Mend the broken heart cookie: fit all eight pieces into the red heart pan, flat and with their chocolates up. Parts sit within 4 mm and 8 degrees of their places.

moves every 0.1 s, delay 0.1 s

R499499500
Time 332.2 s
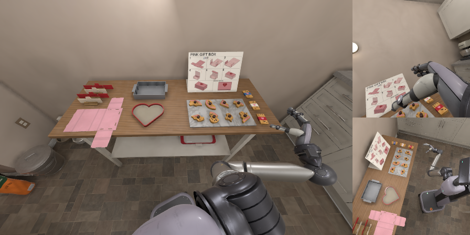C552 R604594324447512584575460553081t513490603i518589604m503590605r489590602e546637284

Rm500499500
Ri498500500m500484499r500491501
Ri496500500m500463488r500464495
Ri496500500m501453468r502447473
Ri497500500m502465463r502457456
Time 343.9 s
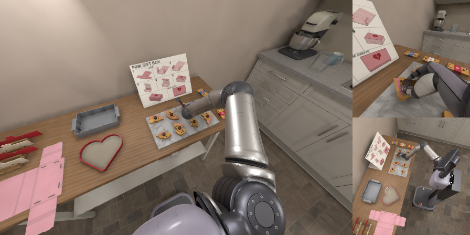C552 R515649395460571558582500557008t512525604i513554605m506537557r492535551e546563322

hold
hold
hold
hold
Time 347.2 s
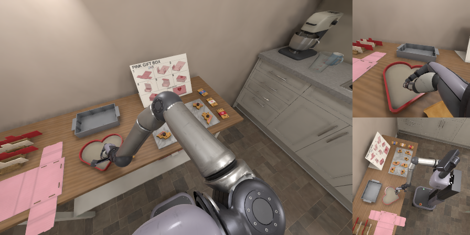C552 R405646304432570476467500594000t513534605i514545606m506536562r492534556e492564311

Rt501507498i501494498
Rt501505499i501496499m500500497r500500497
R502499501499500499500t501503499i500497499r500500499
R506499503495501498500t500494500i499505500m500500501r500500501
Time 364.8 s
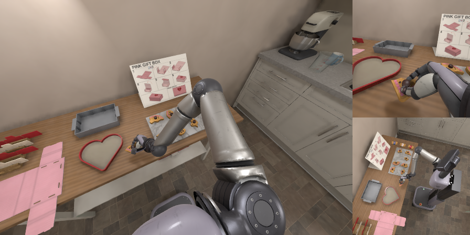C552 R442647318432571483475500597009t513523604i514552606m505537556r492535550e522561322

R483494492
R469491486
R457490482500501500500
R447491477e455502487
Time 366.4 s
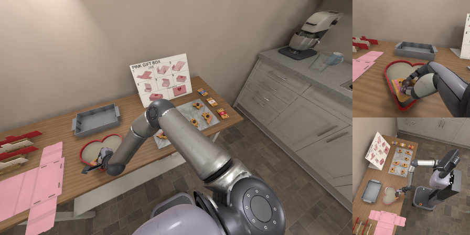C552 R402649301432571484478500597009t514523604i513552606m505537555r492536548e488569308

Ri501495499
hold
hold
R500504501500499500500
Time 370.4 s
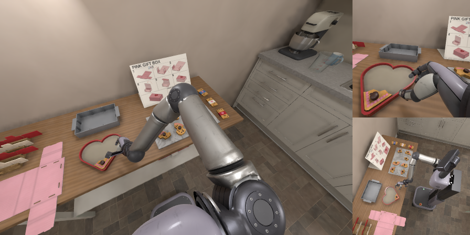C552 R424644316430571488482500598023t513515604i512564605m505537562r492534555e506561318

R567497542500505500500
R567498541500505500500
R567498541500506500500
R567499541500506500500
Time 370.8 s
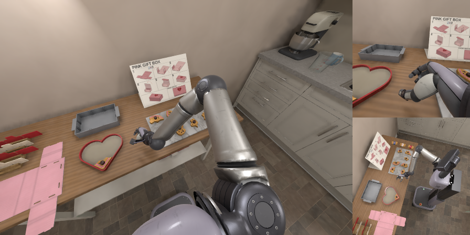C552 R445643330430571492488500599023t513515604i512564605m505537562r492534555e526558322

R566499541500506500500
R566500541500505500500
R566499542500505500500
R567500542500505499500
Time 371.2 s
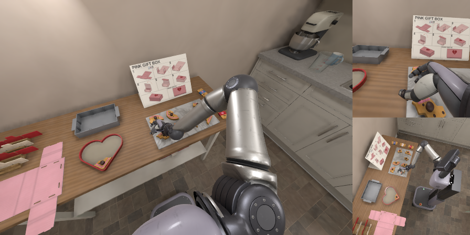C552 R466643343429570496494500600023t513515604i512564605m505537562r492534555e547557320

R567500542500506499500
R567500541500506499500
R566500542500506500500
R566499542500505500500
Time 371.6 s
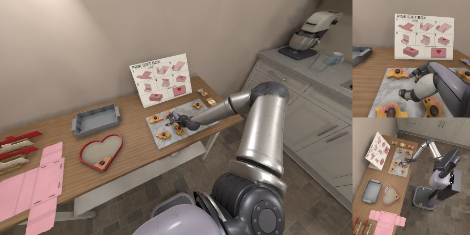C552 R487643357429571500500500600023t513515604i512564605m505537562r492534555e565559314

R567500542500505500500
R567500542500505500500
R566500542500506500500
R565500541500506500500
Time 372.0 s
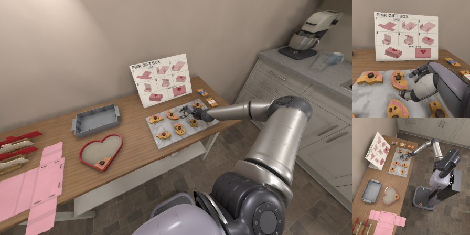C552 R508643371429570504505500600023t513515604i512564605m505537562r492534555e579566305

R565500540500506499500
R560499536500506499500
R553498531
R538497523501503500500
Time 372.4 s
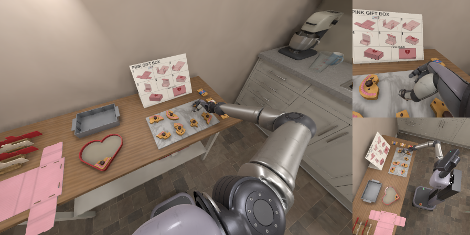C552 R528643384430571507511501599023t513515604i512564605m505537562r492534555e585576299

R524498515501502500500
R512498508
R505498504500501500500
hold
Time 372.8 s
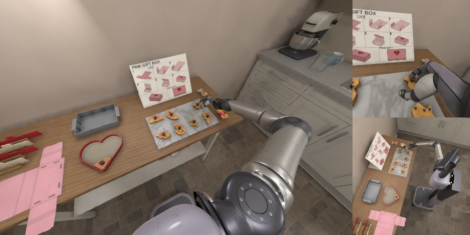C552 R538643390430571510514500599023t513515604i512564605m505537562r492534555e585579299

hold
hold
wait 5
R498498499
hold
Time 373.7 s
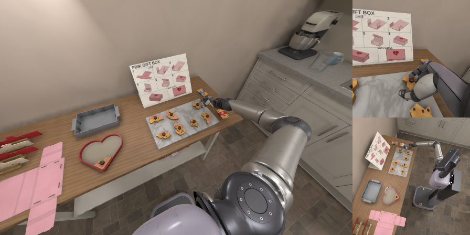C552 R539643391430571510514500599023t513515604i512564605m505537562r492534555e585579299

hold
hold
R508502491
R518505483
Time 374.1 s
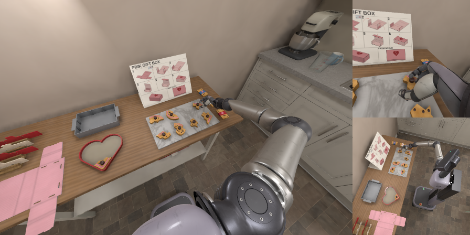C552 R538643391430571510514500599023t513515604i512564605m505537562r492534555e585579299

R530512473
R536518467
R533525470
R525529477t500504500i500496500
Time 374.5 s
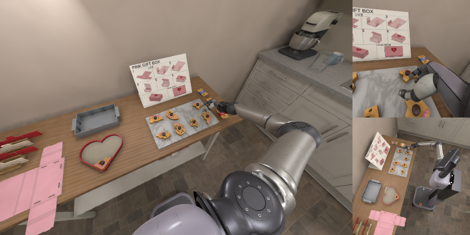C552 R544645386430571510514500599023t513515604i512564605m505537562r492534555e589580294

R513526487
R506522494t500503500i500497500
R502515498t500503500i501497500
R500510499t500506499i501494499m500500498r500500498
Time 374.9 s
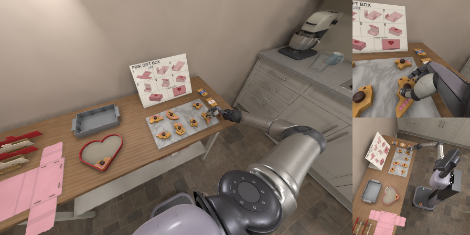C552 R552654379430571510514500599018t513518604i513561605m505537562r492534555e590581292

R499506500t500504500i500496500m499500500r500500501
R499504499t500504500i500497500m500500501r500500501
Ri499498501r500500501
Rt500503500i500496500
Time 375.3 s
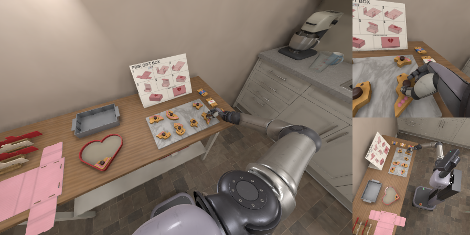C552 R552657378430571510514500599011t513523604i513556605m505536562r492534556e589582293

Rt500504500i500496500
R499499500t499500500i500498500
Rt500504499i501495499m500500499r500500499
Rt500507498i501491498m500500497r500500497
R499497500
R499494499t500508498m500500497
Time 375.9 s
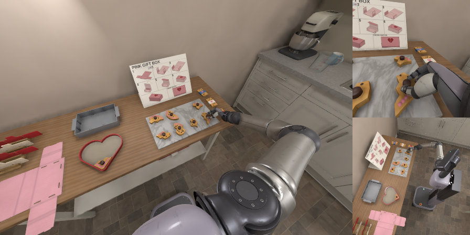C552 R552658378430571510514500599008t513524604i513553606m506537561r492534554e589582293

R499487499m500500497r500500498
R499481499r500500498
R500477500t501508498m500500497r500500498
R499476499
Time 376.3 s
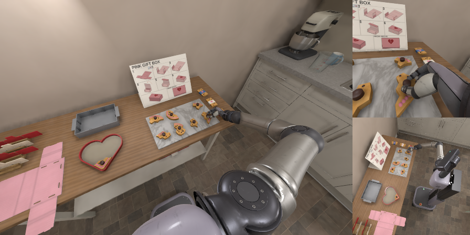C552 R552655378430571510514500599008t512524604i513553606m506537558r492534552e590581292

R500479499m500500497r500500498
R499484499
R500489500
Ri501492497m500501499r500501499
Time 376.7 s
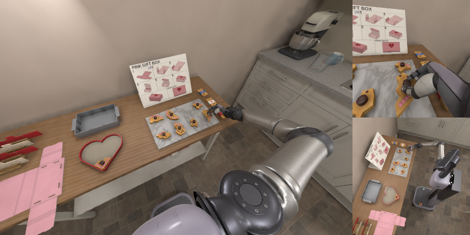C552 R552648378430571510514500599008t512525604i513553606m506537555r492534549e592579289

hold
hold
hold
Rt502508498i501492498r500501499
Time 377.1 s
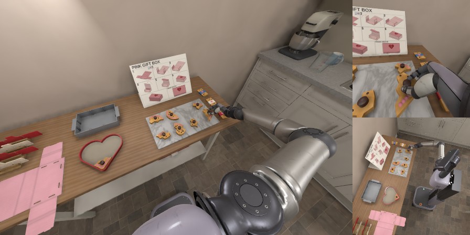C552 R552647378430571510514500599008t512525604i513553605m506538554r492535549e593579288

B500505500
B500515500
B500527500
B500537500
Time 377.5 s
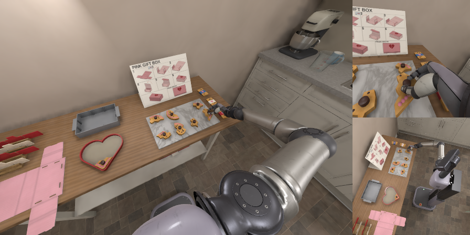C552 R552648378430570510514500599008t513525604i513553605m506538554r492536548e591579288

R496497498 B500546500
B499554499
B499561499
B500566500
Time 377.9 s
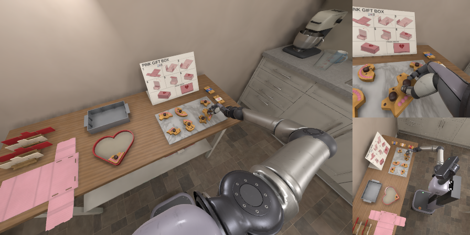C552 R552647378430571510514500599008t513525604i513553605m506538554r492536548e590579287

B500569500
B499570500
B499570499
B500568499
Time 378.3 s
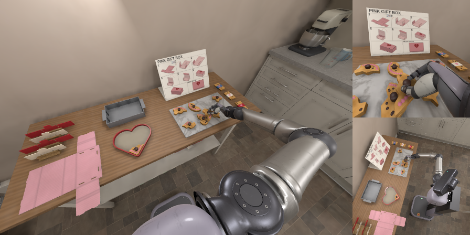C552 R552647378430571510514500599008t513525604i513553605m506538554r492536548e593579288

B500564500
B500557500
B499550500
B500541500
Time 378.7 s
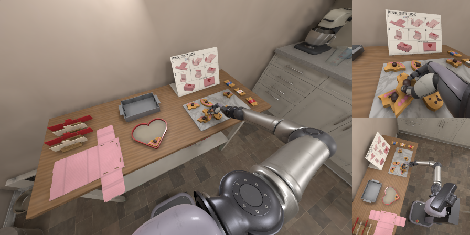C552 R553647379430571510514500599008t513525604i513553605m506538554r492536548e593579289

B500532500
B500521500
B500510500
hold
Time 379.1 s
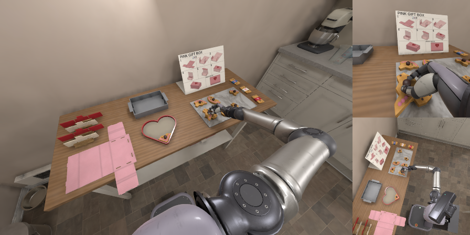C552 R553647379430571510514500599008t513525604i513553605m506538554r492536548e593579289

hold
hold
hold
hold
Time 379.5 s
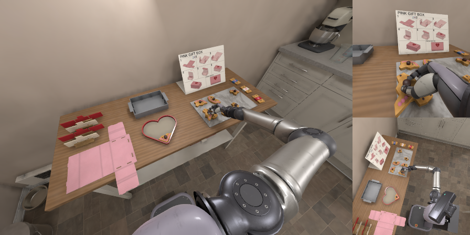C552 R552647378430571510514500599008t513525604i513553605m506538554r492536548e592579288

hold
hold
R491497496501504501500
R481495492502508501500
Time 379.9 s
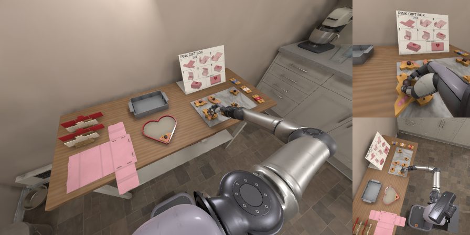C552 R553647378430571510514500599008t513525604i513553605m506538554r492536548e593579289

R467494485504515501500
R456493480505521502500
R445493475506526502500
R437492472507529503500
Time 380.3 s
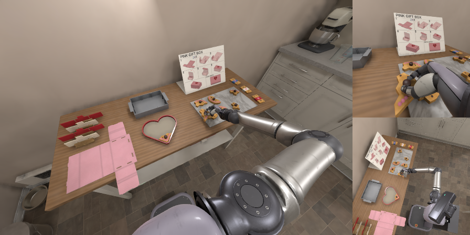C552 R545646375431570521527498596008t513525604i513553605m506538554r492536548e594578286

R432493470506532502500
R430494469505533501500e465506552
R430496469504534500500
R430496470503534499500
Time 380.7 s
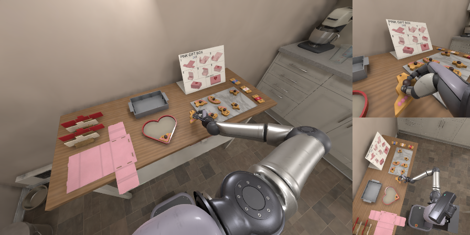C552 R524644368441565547557493582008t513525604i513553605m506538554r492536548e590580293

R430498470502534499500
R428499469500534499500
R427500469498533499500
R426501469496533500500
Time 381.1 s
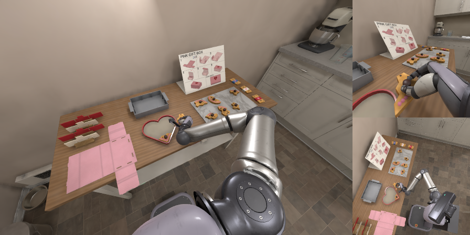C552 R506643360458564565580492560008t514525604i513553605m506538554r492536548e565583315

R426503469494533501500t499508498e388510517
R429505469494533503500e387496505
R437505473495529503500e399491495
R449507478496525503500e422495488
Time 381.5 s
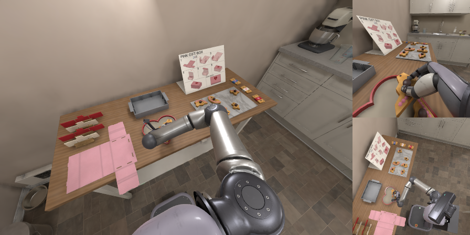C552 R482645351486568572597495524008t512525604i513553605m506538554r492536548e530588323

R465508484496518503500e447501487
R480509490497512502500t502508498e467502490
Re482499494
R496504497
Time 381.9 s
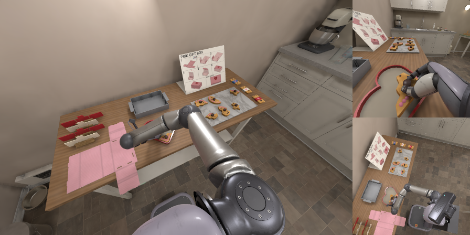C552 R469648345501570571600498500008t512525604i513553605m506538554r492536548e510588320

Re494493499
R499500499500500501500
Re495491500
hold
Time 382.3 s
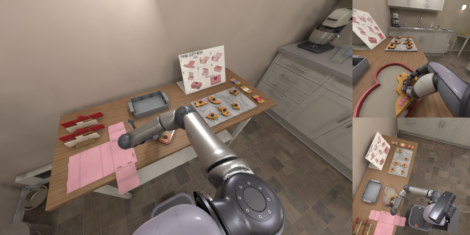C552 R468649345503571570600498498008t513525604i513553605m506538554r492536548e507586319

hold
hold
hold
hold
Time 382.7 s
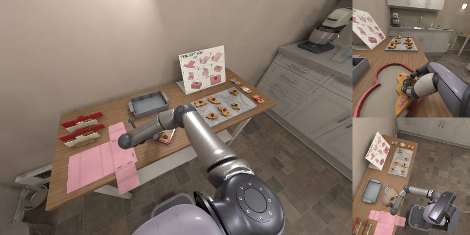C552 R468649345502571571600499498008t513525604i513553605m506538554r492536548e507585319

hold
R501499499
R502500499
hold
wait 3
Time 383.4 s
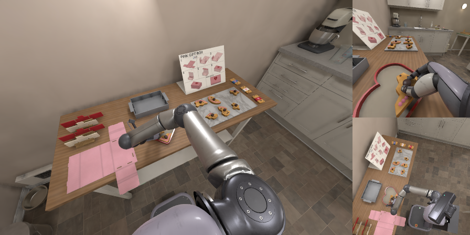C552 R469649345502571571600499498008t513525604i513553605m506538554r492536548e507585319

R499503498500499499500e496498499
R499507498501499499500e494498498
R499511499e492499497
R500513499e491500496
R500512499e491500496
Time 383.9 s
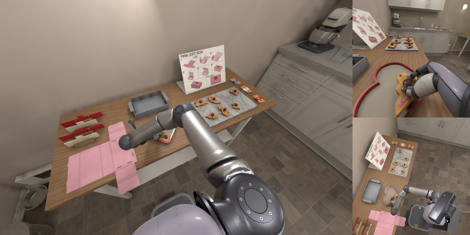C552 R468651345502570571600498499008t513525604i513553605m506538554r492536548e505584318

R500511499e494500497
R500509499e493499497
R500507499e493496497
R500506499e493496497
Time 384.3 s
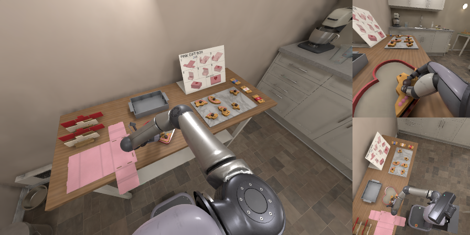C552 R469655345502570571600498499008t513525604i513553605m506538554r492536548e503584317

R500506498e493497497
R501506497e496499498
R501505498e496498498
R501504498e496497498
